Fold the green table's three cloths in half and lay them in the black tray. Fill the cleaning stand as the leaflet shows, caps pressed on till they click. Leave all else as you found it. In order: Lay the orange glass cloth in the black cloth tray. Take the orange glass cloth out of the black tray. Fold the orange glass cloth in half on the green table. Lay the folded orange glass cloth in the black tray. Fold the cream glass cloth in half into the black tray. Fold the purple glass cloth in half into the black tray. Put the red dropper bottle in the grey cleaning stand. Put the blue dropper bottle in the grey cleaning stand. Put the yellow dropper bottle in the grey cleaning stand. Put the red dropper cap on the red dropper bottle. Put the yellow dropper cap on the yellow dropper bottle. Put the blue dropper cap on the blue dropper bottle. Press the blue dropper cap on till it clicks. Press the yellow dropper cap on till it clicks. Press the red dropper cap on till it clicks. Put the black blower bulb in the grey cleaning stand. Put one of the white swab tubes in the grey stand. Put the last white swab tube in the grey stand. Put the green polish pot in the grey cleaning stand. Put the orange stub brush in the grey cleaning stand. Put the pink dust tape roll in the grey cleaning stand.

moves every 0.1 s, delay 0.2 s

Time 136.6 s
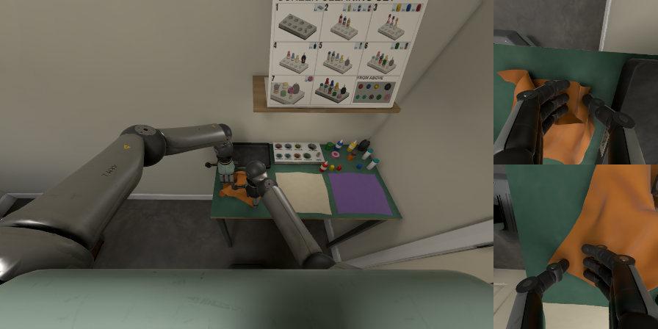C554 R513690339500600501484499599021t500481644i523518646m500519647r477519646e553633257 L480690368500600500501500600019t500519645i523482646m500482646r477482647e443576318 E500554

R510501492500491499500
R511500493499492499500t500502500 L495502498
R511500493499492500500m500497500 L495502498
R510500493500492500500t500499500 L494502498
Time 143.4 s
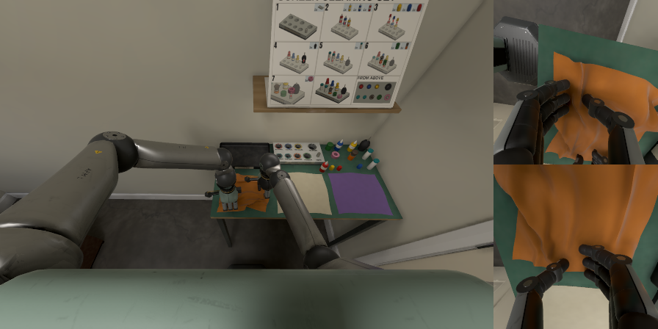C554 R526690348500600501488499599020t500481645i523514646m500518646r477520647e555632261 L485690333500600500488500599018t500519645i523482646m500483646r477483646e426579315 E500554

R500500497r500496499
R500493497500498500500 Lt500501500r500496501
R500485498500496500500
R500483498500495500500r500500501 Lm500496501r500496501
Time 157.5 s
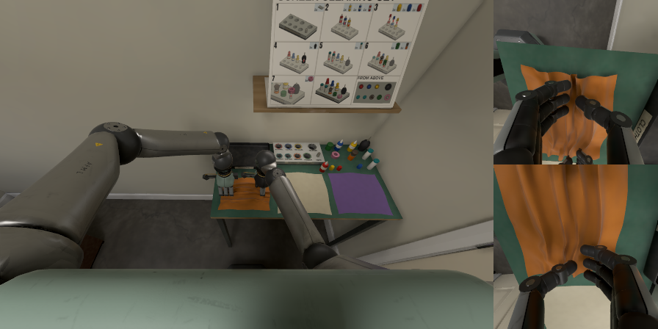C554 R522686349500600502500498600008t500493638i523516644m500519644r477519644e554631263 L481686349500600499500501600008t500509640i523484644m500483645r477483645e429574317 E500554

R500498508 L500498507
hold
R500499498
R500499499
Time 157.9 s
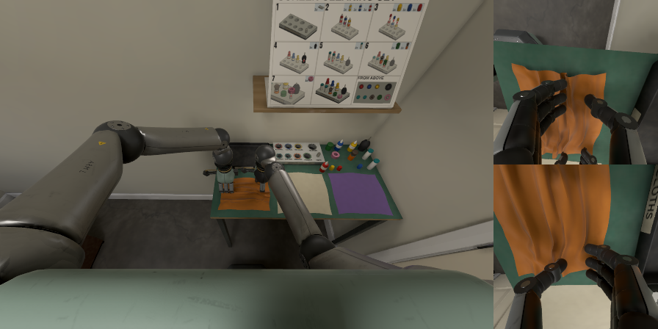C554 R522685354500600502500498600028t500477645i523522647m500522646r477523646e553629267 L481685353500600499500501600027t500523645i523478646m500478646r477478646e431573317 E500554

R500499502 L500499502
R500499505 L500500505
R500500507 L500500508
R499500509 L499500509
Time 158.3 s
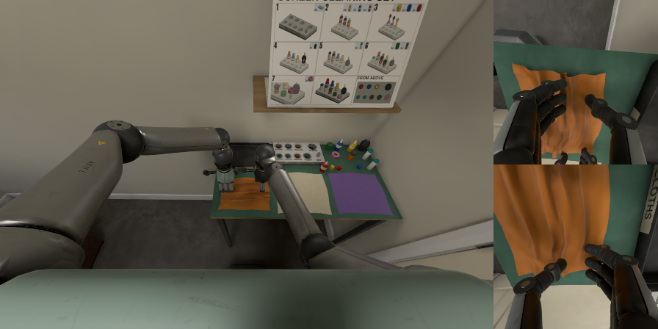C554 R522685355501600502500498600028t500477645i523522647m500522646r477522646e553629268 L481685354500600499500501600027t500523645i523478646m500478646r477478646e431573318 E500554

R499501508 L499500508
R500501507 L499501507
R501502506499500501500 L500502507500500500500
R500503506 L500502506
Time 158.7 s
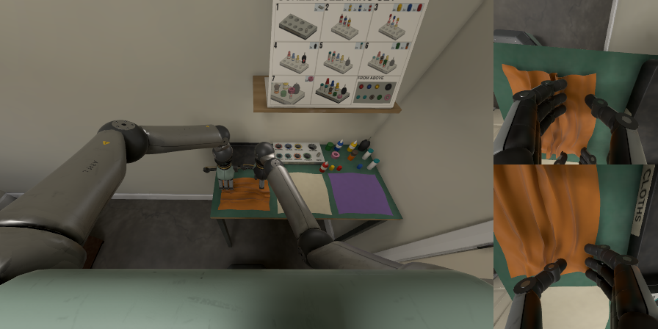C554 R521685359500600502500498600028t500477645i523522647m500522646r477522646e552627272 L481685357500600499500501600027t500523645i523478646m500478646r477478646e433573318 E500554

R500504504 L499504505
R500506502 L499506504
R501506501 L500506501
R500505500 L500506499
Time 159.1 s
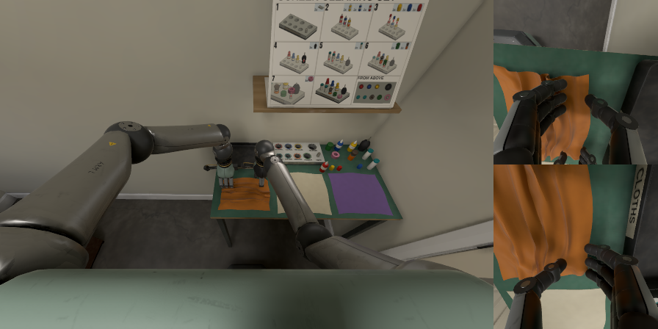C554 R521687361500600501500499600028t500477645i523522647m500522646r477522646e551625275 L480687361500600498500502600027t500523645i523478646m500478646r477478646e436574318 E500554

R500504499 L500505498
R500503499 L500503498
hold
hold
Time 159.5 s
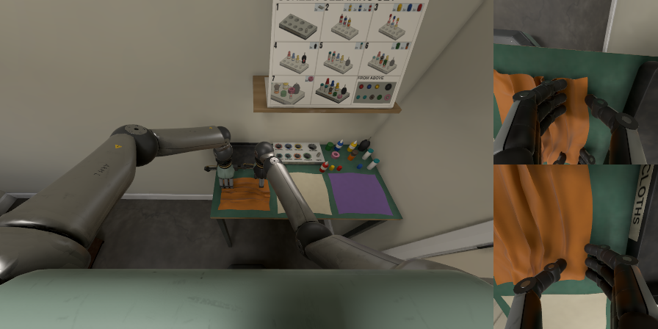C554 R521690362500600501500499600028t500477645i523522647m500522646r477522646e551625275 L481690361500600498500502600027t500523645i523478646m500478646r477478646e438576317 E500554

R500499499501500500500 L500498499499500500500
R500497498 L500496498
R501496495 L500496497499500500500
R501497493501500500500 L500497495499500500500
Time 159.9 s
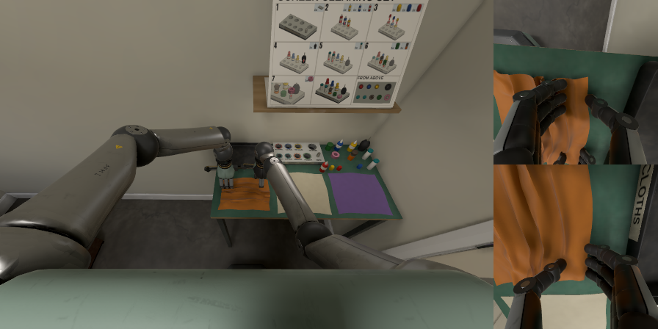C554 R521690362500600501500499600028t500476645i523522647m500522646r477522646e551625275 L481690361500600498500502600028t500524645i523478646m500478646r477478646e438576317 E500554

R500499493 L500499494
R500501495 L500501495
R501502497 L499502497
R501503499 L500502498
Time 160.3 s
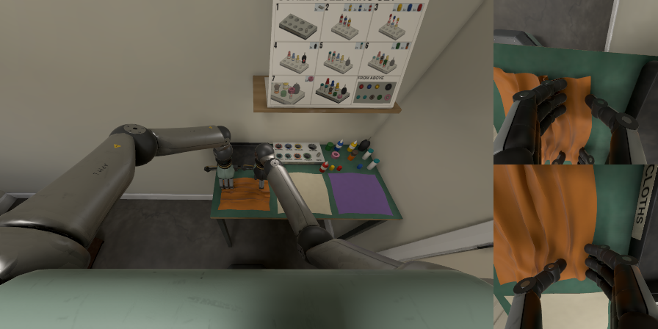C554 R521689360500600502500498600028t500476645i523522647m500522646r477522646e552627273 L481689360500600497500503600028t500524645i523478646m500478646r477478646e438576317 E500554

L500501499
hold
hold
Rt500504500i500496500m500498500r500497500 Lt500498500i500503500m500503500r500503500
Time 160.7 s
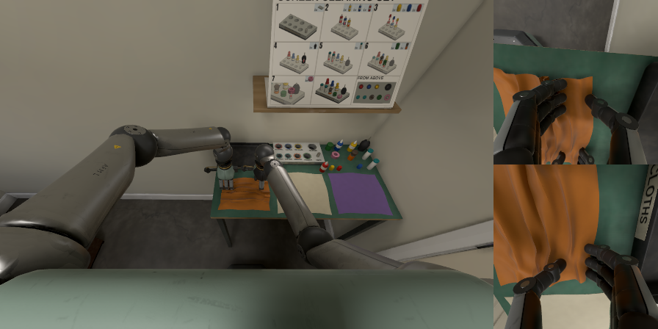C554 R521690360500600502500498600028t500476645i523522647m500522646r477522646e552627273 L481690360500600497500503600027t500523645i523478646m500478646r477478646e438576318 E500554

Rt500505500i500495500m500496500r500496500 Lt500496500i500504500m500505500r500505500
Ri500495500 Li500505500
Rt500501500i500495500m500496501r500496501 Li500505500m500505500r500505500
Ri500495500m500496500r500496500 Lt500496500i500504500m500505500r500505500
Ri500495500m500496500r500495500 Lt500495500i500505500m500505500r500505500
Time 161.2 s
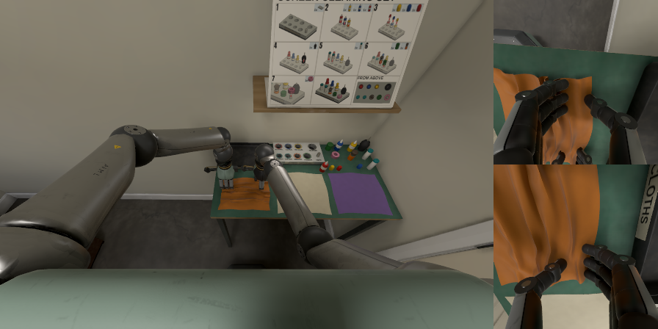C554 R521690360500600502500498600024t500477645i523518647m500519646r477519646e552627273 L481690360500600497500503600022t500522645i523481646m500482646r477482647e438576318 E500554

Ri500495500m500495500r500494500 Li500505500m500505500r500505500
Ri500495500m500495500r500495500 Lt500501500i500505500m500505500r500505500
Ri500495500m500495500r500495500 Lt500501500i500505500m500505500r500505500
Ri500495500m500495500r500494500 Li500505500m500505500r500505500
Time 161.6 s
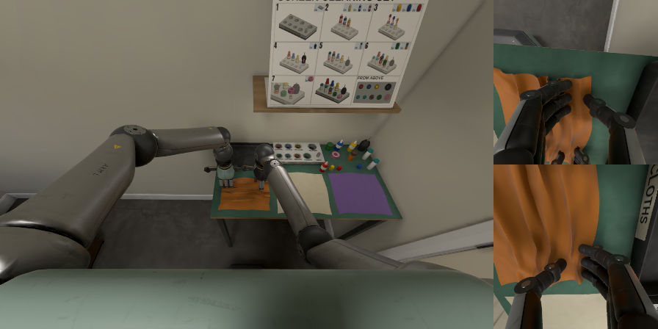C554 R521690360500600502500498600021t500476645i523512647m500515646r477514647e552627273 L481690360500600498500502600016t500521645i523487646m500487647r477487647e438576318 E500554

Ri500494500m500495500r500495500 Li500505500m500505500r500505500
Ri500494500m500495500r500494500 Li500505500m500505500r500505500
Ri500494500m500495500r500494500 Li500505500m500505500r500505500
Ri500495500m500495500r500494500 Li500505500m500505500r500506500
